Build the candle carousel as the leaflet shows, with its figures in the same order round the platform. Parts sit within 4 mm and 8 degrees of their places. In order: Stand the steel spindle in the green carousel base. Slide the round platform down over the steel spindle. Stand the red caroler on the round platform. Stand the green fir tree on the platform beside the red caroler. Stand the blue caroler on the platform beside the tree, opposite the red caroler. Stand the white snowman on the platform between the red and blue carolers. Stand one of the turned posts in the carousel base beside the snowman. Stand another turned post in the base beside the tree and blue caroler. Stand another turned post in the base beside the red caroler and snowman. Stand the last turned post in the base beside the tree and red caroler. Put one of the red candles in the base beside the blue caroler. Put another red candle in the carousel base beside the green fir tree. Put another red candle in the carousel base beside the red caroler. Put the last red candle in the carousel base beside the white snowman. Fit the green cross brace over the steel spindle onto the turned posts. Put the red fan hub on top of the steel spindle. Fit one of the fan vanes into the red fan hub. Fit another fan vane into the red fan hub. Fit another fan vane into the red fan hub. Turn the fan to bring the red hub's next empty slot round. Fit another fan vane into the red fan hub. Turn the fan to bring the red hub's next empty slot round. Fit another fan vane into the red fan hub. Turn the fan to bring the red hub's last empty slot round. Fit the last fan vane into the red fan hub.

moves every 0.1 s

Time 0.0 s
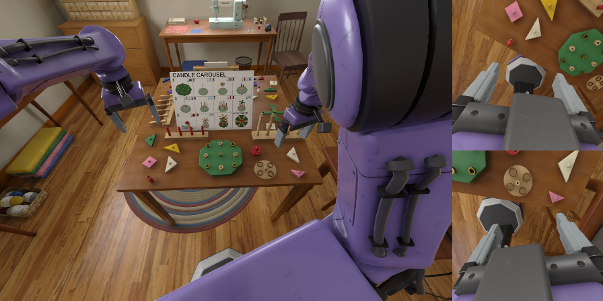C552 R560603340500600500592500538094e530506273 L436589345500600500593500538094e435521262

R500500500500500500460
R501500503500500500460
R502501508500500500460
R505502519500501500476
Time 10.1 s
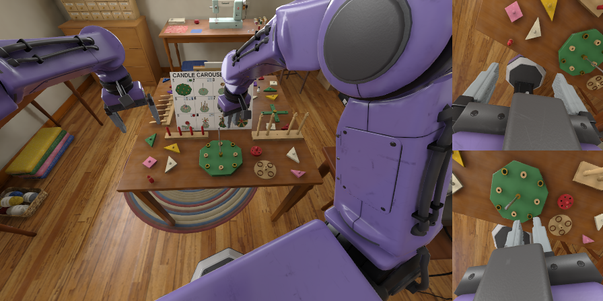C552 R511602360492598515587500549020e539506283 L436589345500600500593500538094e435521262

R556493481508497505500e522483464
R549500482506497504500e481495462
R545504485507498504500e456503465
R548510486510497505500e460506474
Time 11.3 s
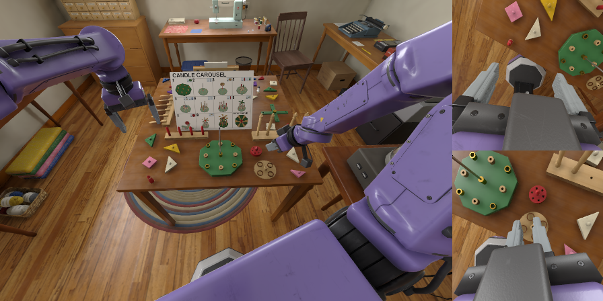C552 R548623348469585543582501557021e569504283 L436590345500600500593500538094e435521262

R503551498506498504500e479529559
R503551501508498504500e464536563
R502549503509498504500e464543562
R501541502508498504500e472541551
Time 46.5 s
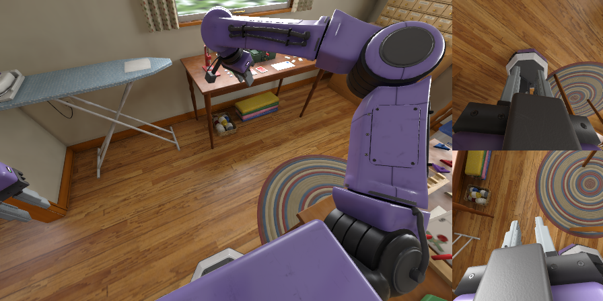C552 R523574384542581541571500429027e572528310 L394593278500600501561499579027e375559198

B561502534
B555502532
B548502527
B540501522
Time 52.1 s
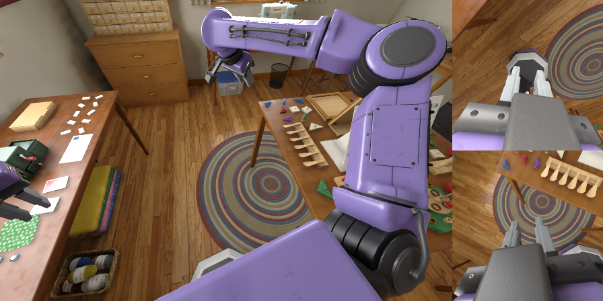C552 R524573385542580542570500429027e571529315 L395594280500600501561499579027e377559197

R503503503 B559498445
R508508509 B564497440
L511499510 B567497436
B570496434
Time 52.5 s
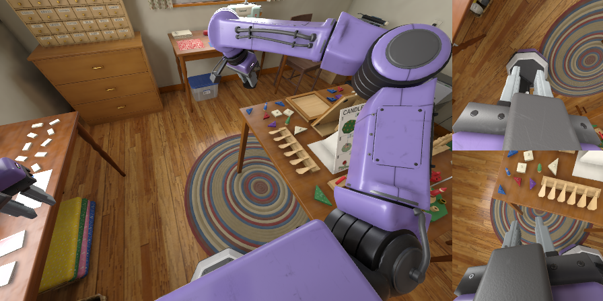C552 R528575386542581541570500429027e576530313 L398594280500600500562500579027e380557196

R505501499 B571496432
B571496431
B570496432
B568496434
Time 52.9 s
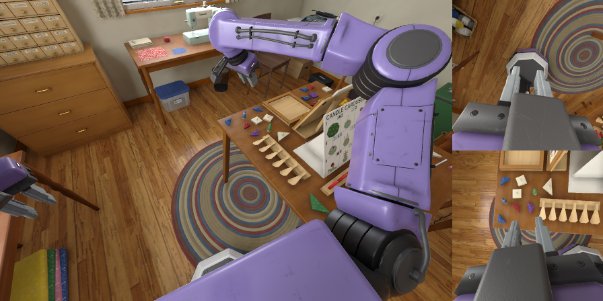C552 R527574386542581542570500429027e576530316 L398594281500600500561500579027e379557199

B565496434
B561496440
B556497446
B550498454
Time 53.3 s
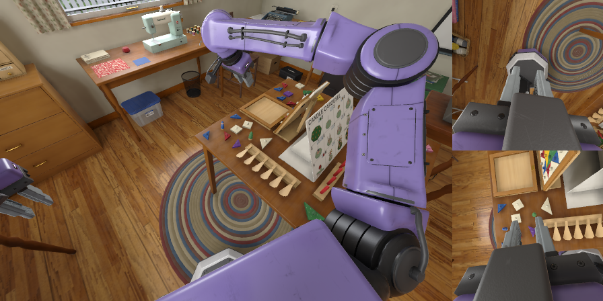C552 R523575386542581541570500429027e568530315 L393594281500600500561500579027e375558199

R496498497 L497501497 B542498460
B534499466
B526499475
L501500500 B518499484
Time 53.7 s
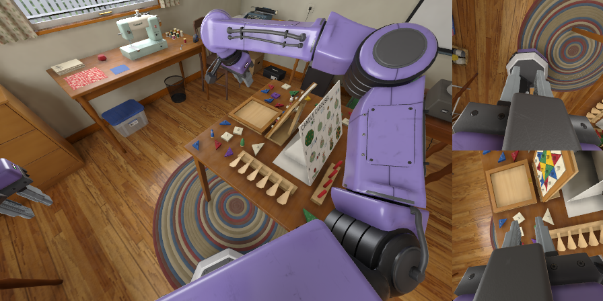C552 R522575386541581541570500429027e566530316 L393593281500600500561500579027e372558201

R495499499 B509500492
L497502497
hold
hold
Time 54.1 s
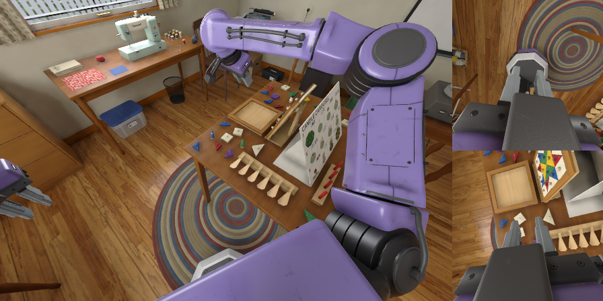C552 R522574387542581542570500429027e568530318 L393594281500600500561500579027e373559204

hold
hold
hold
hold
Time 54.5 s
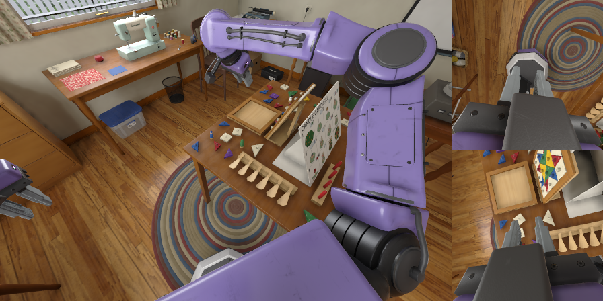C552 R522574387542581541570500429027e567530318 L393594281500600500561500579027e373559204

hold
hold
L500501502
hold
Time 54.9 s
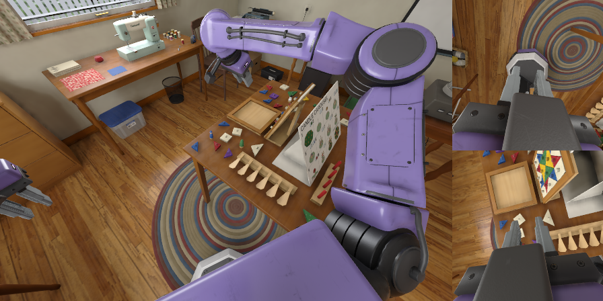C552 R522574387542581541570500429027e567530318 L393594281500600500561500579027e372559204

hold
hold
R501508501
R503516500
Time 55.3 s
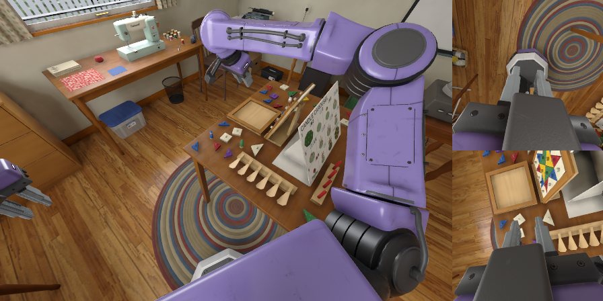C552 R522575387542581541570500429027e567530318 L393594281500600500561500579027e372559204

R504531499
R505546498500500500517e516510504
R505560498e515516507
R504569499e512520510
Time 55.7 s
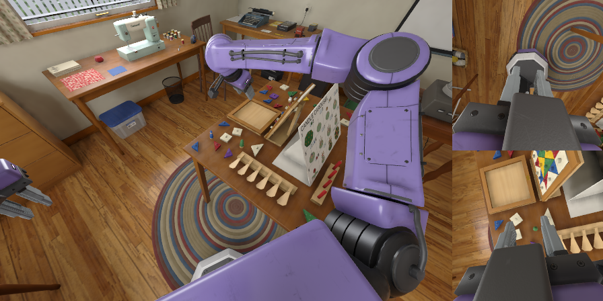C552 R524586386542581542570500429044e570533320 L393594281500600500561500579027e372559204

R502574500e508522511
R501576501e504523512
R499576501e500525512
R499576501e497526512
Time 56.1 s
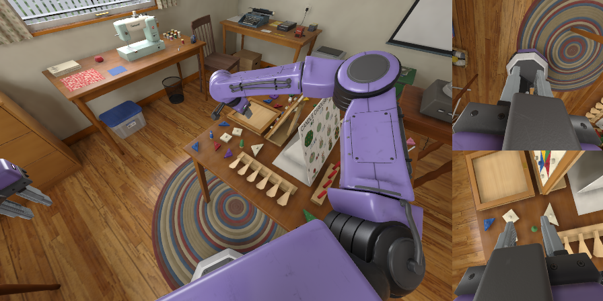C552 R525612386542581541570500429044e570541324 L393594281500600500561500579027e372559204

R499576501e495527512
R500574501e494527511
R500568501e493527510
R500559501e494522507
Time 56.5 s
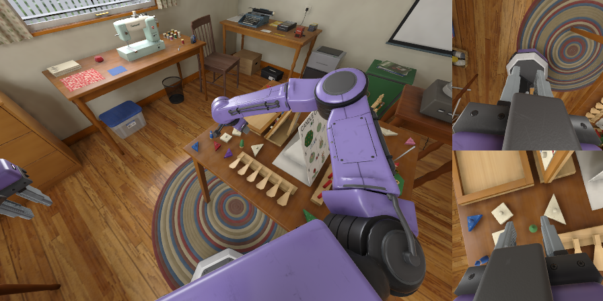C552 R525632385542581541570500428044e566551328 L393594281500600500561500579027e372559204

R499545501e496517505
R499531501500500500500e499512503
R499518501e502505501
Re503501500
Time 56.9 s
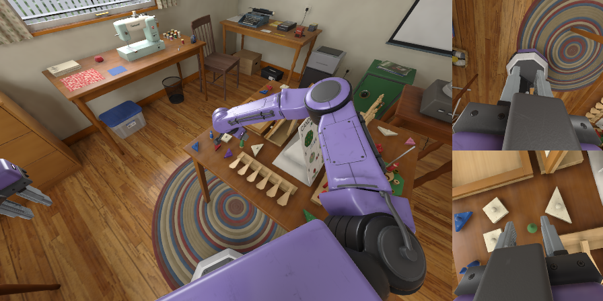C552 R525643385542581541570500429044e564557330 L393594281500600500561500579027e372559204

hold
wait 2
R500502501
hold
R500501501500499500500
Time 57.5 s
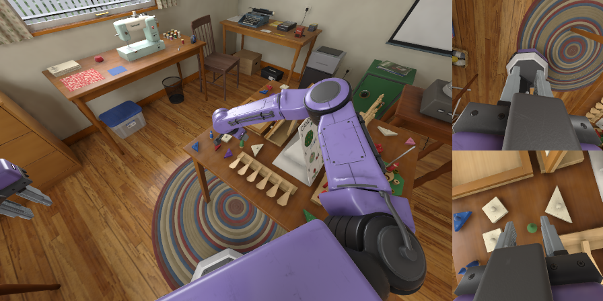C552 R525644385542581541570500429044e564557330 L393594281500600500561500579027e372559204

R499500502500497500500
R498499502499492501500
R498497503499487501500
R497495503499482501500
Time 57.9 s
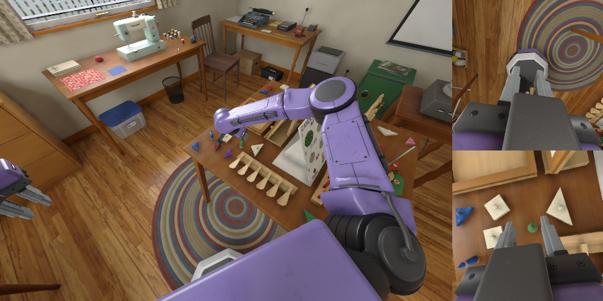C552 R524643386538581544576500435044e566557330 L393594281500600500561500579027e373559204

R497494503499478501500
R496493503499475501500
R496492503499474501500e535496491
R496492503499474500500e536498490
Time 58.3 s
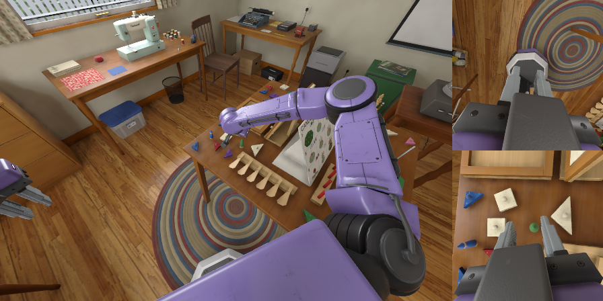C552 R523640386526582551589500454044e574555328 L393594281500600500561500579027e372559204

R496490503499474500500
R496490502498474500500
R496489502498474501500
R496489502498474501500
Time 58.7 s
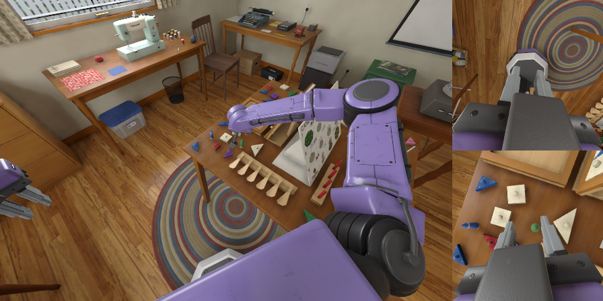C552 R522637386511583555598500481044e583555325 L393594281500600500561500579027e372559204

R496489502499474501500
R496490501499474500500
R496490501499474500500e531505485
R496491501498474500500
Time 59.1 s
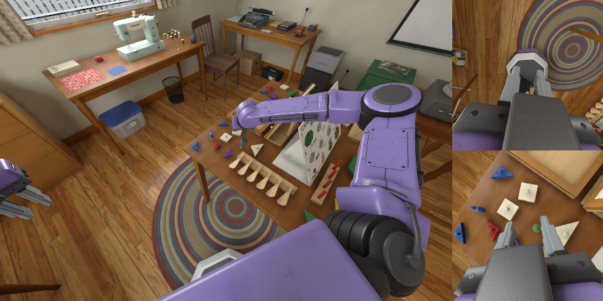C552 R521633386495584555600500509044e591555322 L393594281500600500561500579027e372559204

R496491501498474500500
R497492501499473499500
R496492500499473499500
R497493500499473499500
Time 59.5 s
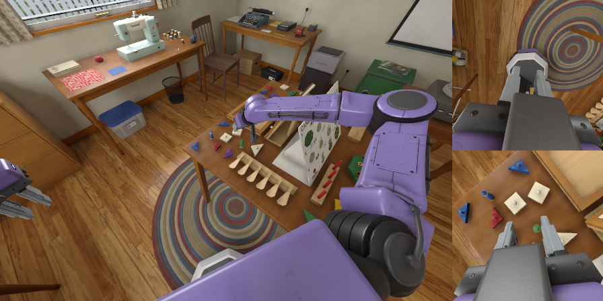C552 R520630386479585549592500540044e597557319 L393594281500600500561500579027e372559204

R497493500499474500500
R497494500499474500500
R498495500499474499500
R498495500499474499500
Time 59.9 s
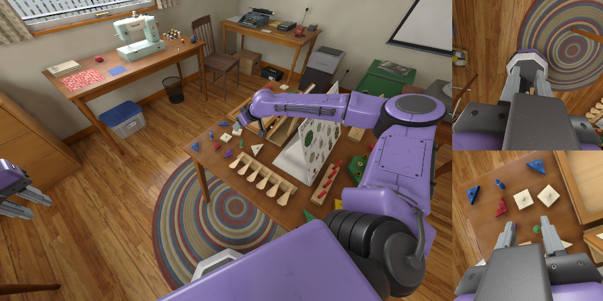C552 R519627385467585540577500564044e600558317 L393594281500600500561500579027e372559204

R498496500499474499500e510508494
R498496499499473499500e509510495
R498497499499473499500
R499497499499473499500
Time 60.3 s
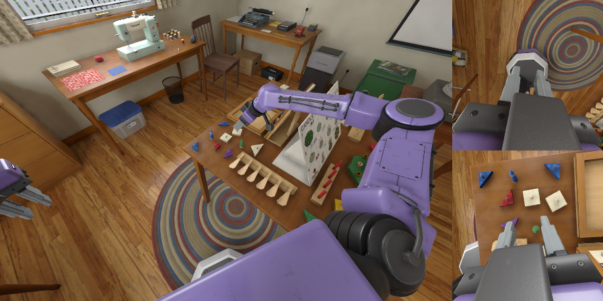C552 R519625385458586528555500583044e601561316 L393594281500600500561500579027e372559204

R499498499499474499500
R499498499499474498500
R499499499499474498500
R499500500500473498500
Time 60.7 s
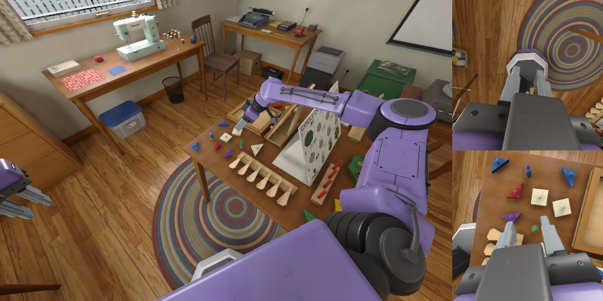C552 R519624384454587516533500594044e600562318 L393594281500600500561500579027e372559204

R499501500500473499500
R500501500500473499500
R500501499500474499500
R500501499500478499500
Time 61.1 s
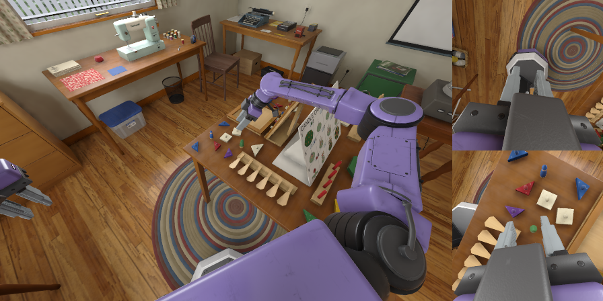C552 R519624383452588501501500600044e596563320 L393594281500600500561500579027e372559204

hold
R500502501
hold
hold
hold
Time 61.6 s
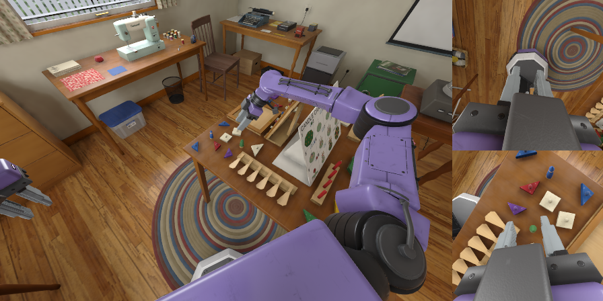C552 R519624383453588497493500600044e594563321 L393594281500600500561500579027e372559204

hold
hold
R499502502
R499503503
hold
R500503503
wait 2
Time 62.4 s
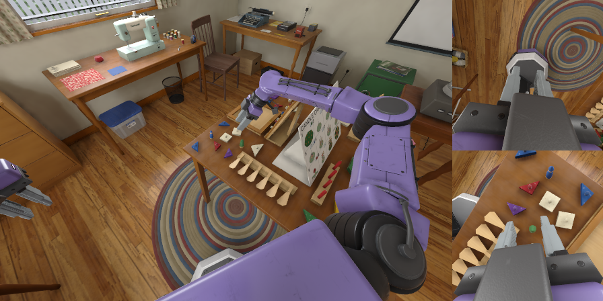C552 R519624383453588497493500600044e594563322 L393594281500600500561500579027e372559204

hold
R500502501500492499500
R500503501500484499500
R500503500500477498500
R501504500500475498500e489506507
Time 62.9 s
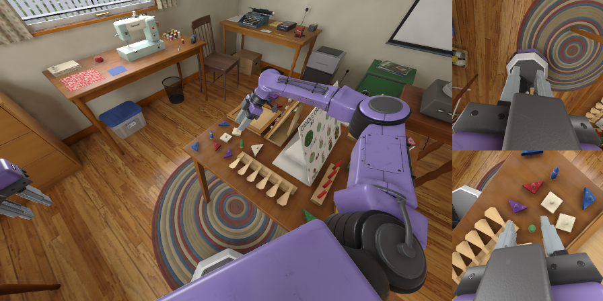C552 R519625383454588493483500599044e591563323 L393594281500600500561500579027e372559204

R501504500500474498500e488504506
R503506500500474499500e488504506
R503506501501474499500e487502506
R502506501501473499500e486503506
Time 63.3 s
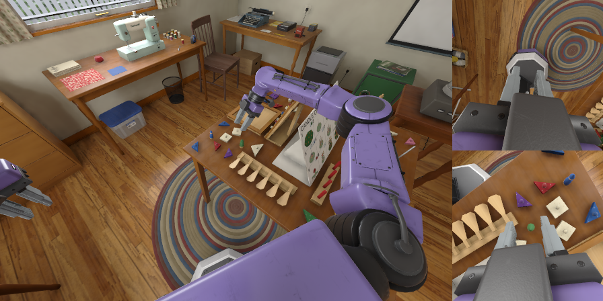C552 R520626383460589479454500589044e585565326 L393594281500600500561500579027e372559204

R502507501501473499500
R502508501501474498500
R503509502501474498500
R503509502501474499500
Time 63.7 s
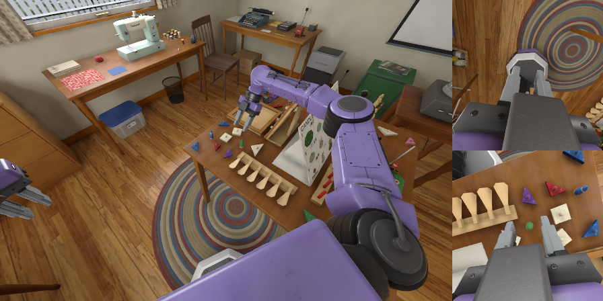C552 R521628382469590470430500572044e578567329 L393594281500600500561500579027e372559204

R503510502501474499500
R503510502501474499500
R503510502502474499500
R503510503502474499500
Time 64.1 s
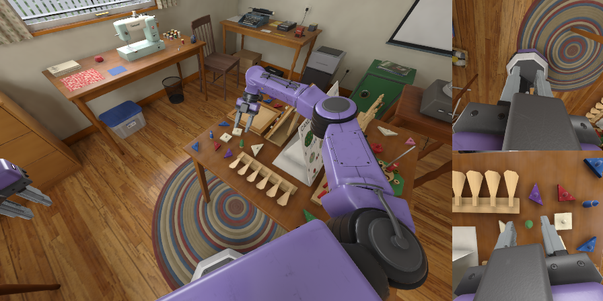C552 R522630382479591464413499549044e571569331 L393594281500600500561500579027e372559204

R502510503502474499500
R502511503501474499500
R503512504501474499500
R503512504502474499500
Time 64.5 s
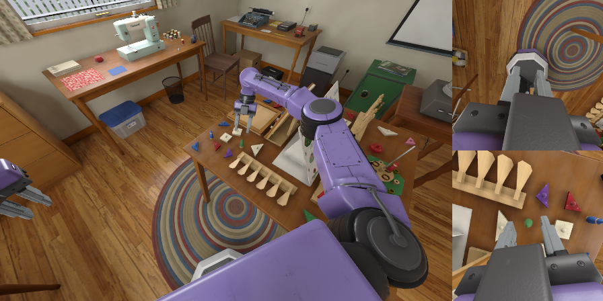C552 R523633382490592461403499523044e564571332 L393594281500600500561500579027e372559204

R503512504502474499500
R502512504502474500500e498505500 Le500504494
R502512504502474500500
R502512505502474500500
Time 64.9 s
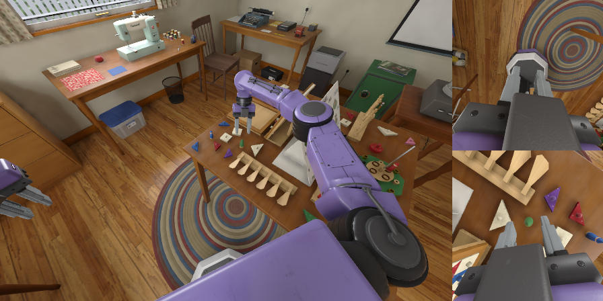C552 R524636382500592462400499498044e560573332 L393594281500600500561500579027e372559204

R502512505502474500500
R502512505501474500500
R502513505501474500500
R501514505501473500500
